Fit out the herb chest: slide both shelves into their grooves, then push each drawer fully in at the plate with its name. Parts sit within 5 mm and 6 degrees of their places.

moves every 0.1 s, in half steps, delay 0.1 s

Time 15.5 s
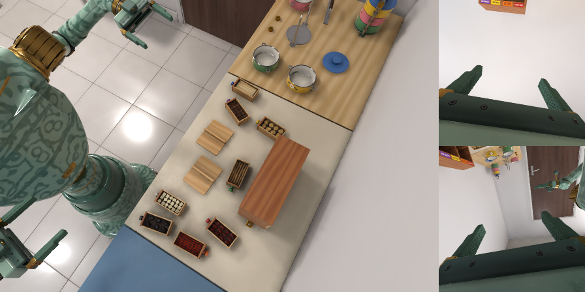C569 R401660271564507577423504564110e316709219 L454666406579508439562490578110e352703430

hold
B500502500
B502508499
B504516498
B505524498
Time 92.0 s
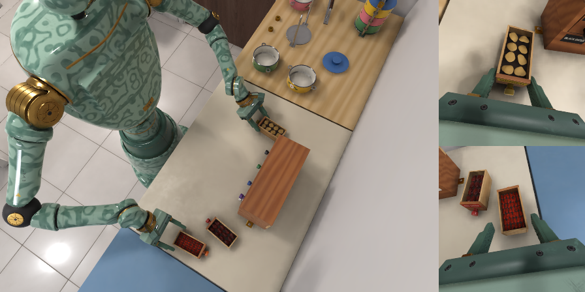C569 R462758260564570468455500411071e357699277 L542771376555571456438500421055e487716466

L500502500500500500490
L497498499500498500490
L479480492500498500490
L454458481
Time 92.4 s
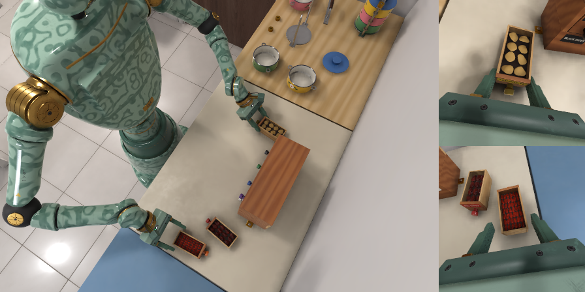C569 R462758260564570468455500411071e357699277 L542771375555571457439500421056e487716466

L429442462497496499500e483518487
L412436443497494497500
R500500500 L404442424497494497500
L407450415496494495500
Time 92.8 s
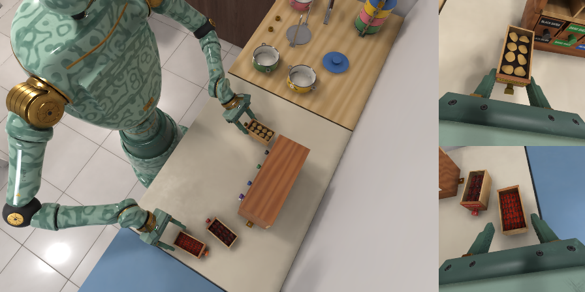C569 R462758260564570468455500411071e357699277 L526758366557570457441499419056e483720462

L412456405496494495500e450538399
L419460400497494497500e453526389
L431462392497494497500e454514380
L443466390496494495500e458502379
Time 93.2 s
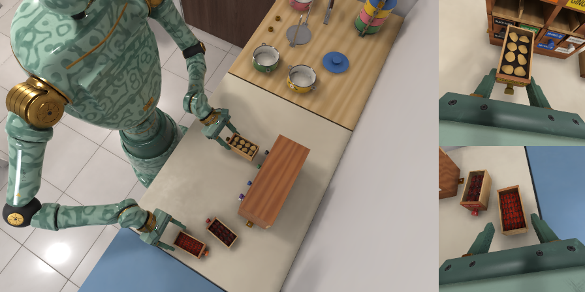C569 R462758260564570468455500411071e357699277 L508749345561568459445499416056e472728441

L462470397497496497500e472488389
L478476406499496496500e485478404
L500486435e498476435
L512496465e506484468
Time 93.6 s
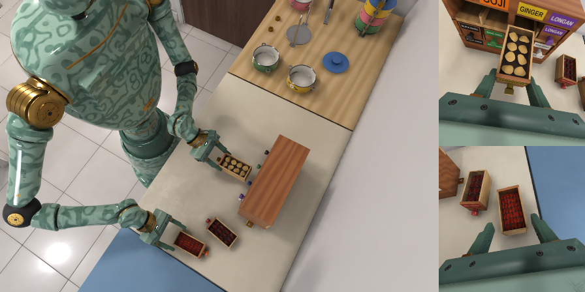C569 R462758260564570468455500411071e357699277 L501743324565565461449500414056e466727417

L511500488e510492491
L504500499498500501500
L501498502
hold
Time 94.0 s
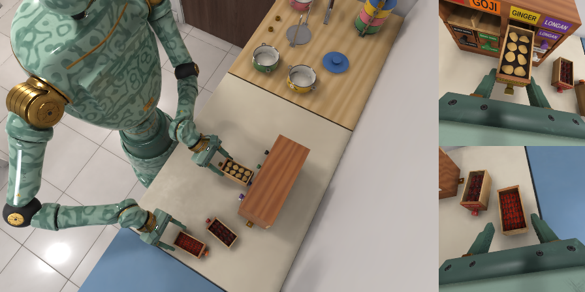C569 R462758260564570468455500411071e357699277 L503743321565565461448499414056e467724413

hold
hold
hold
hold
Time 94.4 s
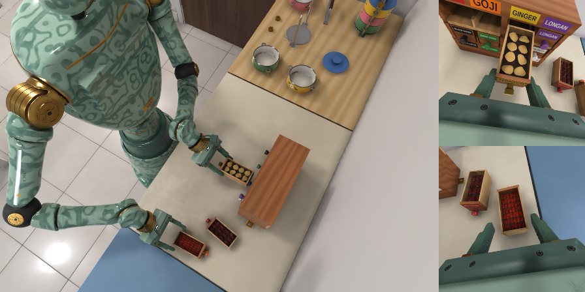C569 R462758260564570468455500411071e357699277 L503743321565565461449499414056e467724413

L501498502
hold
hold
L500500500
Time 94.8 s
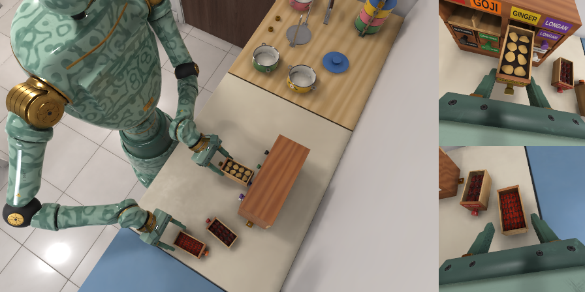C569 R462758260564570468455501411071e357699277 L503743321565565461449499414056e467724413

L503500497
L508498493
L512498492501500497500
L513498494
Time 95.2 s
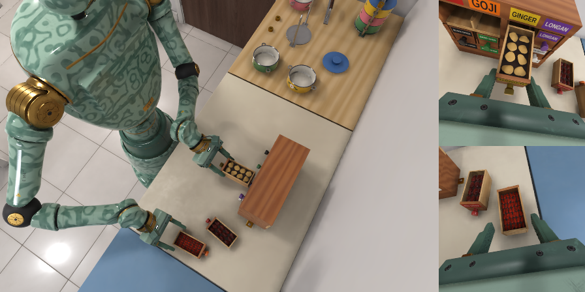C569 R462758260564570468455500411071e357699277 L504743320565565461449499414056e467724413

L511500494
L508502497
L506500498501500502500
L507494496502500506500
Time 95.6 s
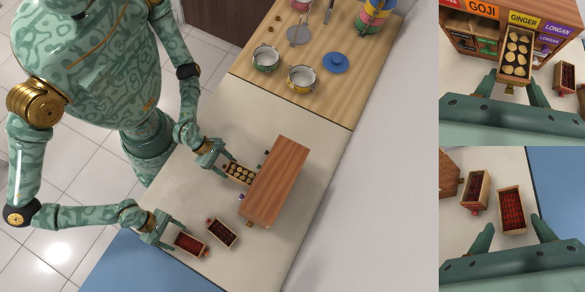C569 R462758260564570468455500411071e357699277 L506744319565565461449501414056e469723411

L512492492503500508500
L516492491504500505500
L520492489504500505500
L525494486
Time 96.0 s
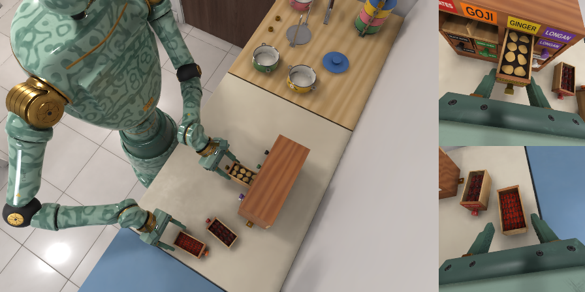C569 R462758260564570468455500411071e357699277 L509743317562569463448500414056e470721408

L534494481501500502500
L542496475
L544496475e530468477
L541498476e529468480
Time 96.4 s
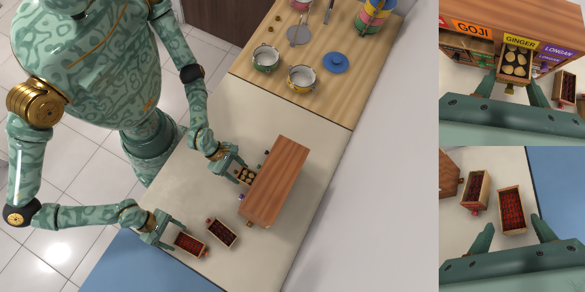C569 R462758260564570468455500411071e357699277 L517742312561570464449500414056e473716404

L532498483
L520498489
L513498494500500500512
L505498496
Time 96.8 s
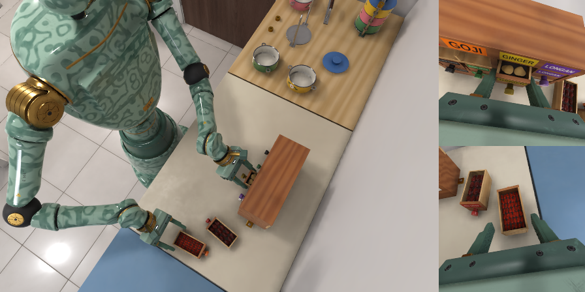C569 R462758260564570468455500411071e357699277 L524742309561570464449500414056e478711400

hold
hold
L492500507
L476500516
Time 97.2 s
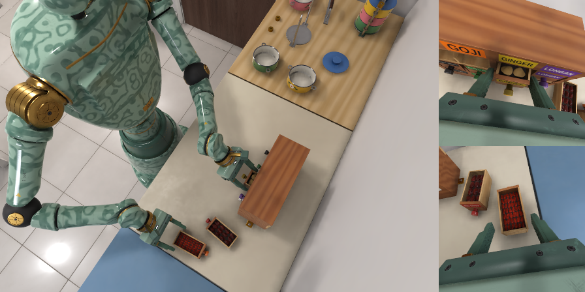C569 R462758260564570468455501411071e357699277 L524742308561570464449500414068e478710399

L468500519
L472500518
L481500513
L491500505
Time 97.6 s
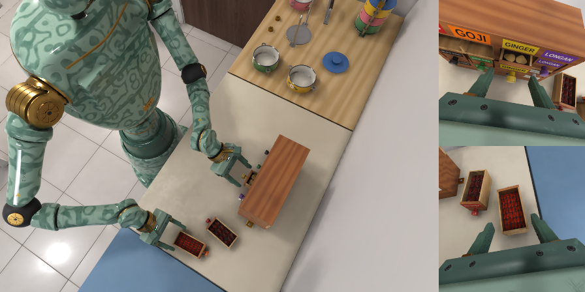C569 R462758260564570468455501411071e357699277 L518742312561570464448500414068e475714403

L498498501500500500460
L500498500
L502498499
L504500499
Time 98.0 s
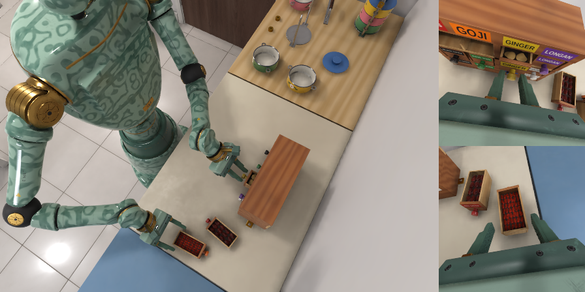C569 R462758260564570468455501411071e357699277 L517742312561570463448500414028e474715403

L509500495
L514498491
L519498487
L523498488
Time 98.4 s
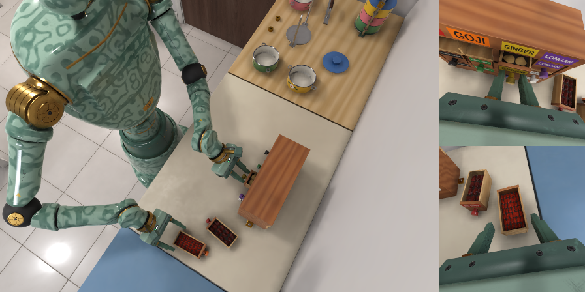C569 R462758260564570468455500411071e357699277 L520742311561570464448500414028e475714402

L523498488
L520500489
L514498491
L509498495
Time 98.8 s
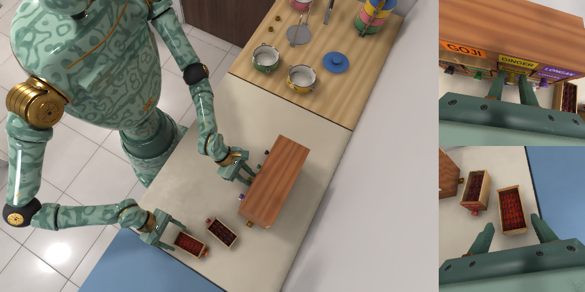C569 R462758260564570468455500411071e357699277 L525742308561570464449500414028e478710399

hold
L502498499500500500500
hold
L502500499
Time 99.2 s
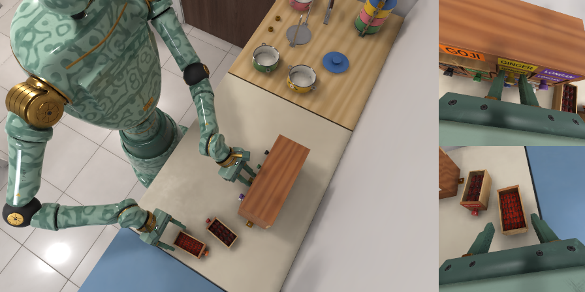C569 R462758260564570468455500411071e357699277 L525742308561571464448500414028e478709398

hold
R500502500 L497498503
R502506499501502502500 L485496511500502500500
R503514497 L468494525500508500500e501528534
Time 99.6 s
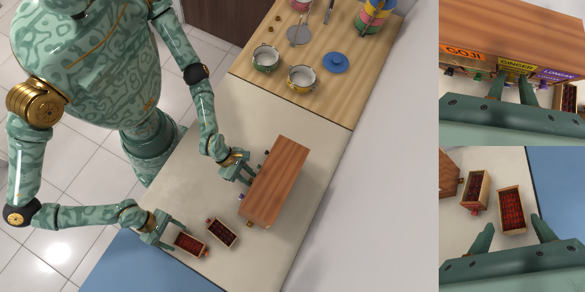C569 R462758260564570468455500411071e357699277 L525742308561571464448500414028e478710399

R505520496 L454492540500520500500
R509526495 L455496549500532500540
R511530494 L464502550500544500540
R509526495 L472506549500552500540
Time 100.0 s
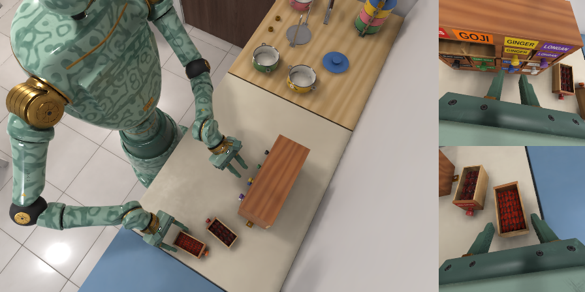C569 R464763259563570468454500411071e360702278 L516741316553571453434500425045e478717410

R508518497 L475508551502554499511
R504510499498500501460 L473508551503554501500
R502504499500500500460 L471506552501556502500e552480593
R500500500500500500460 L471504554500556500500e551470591
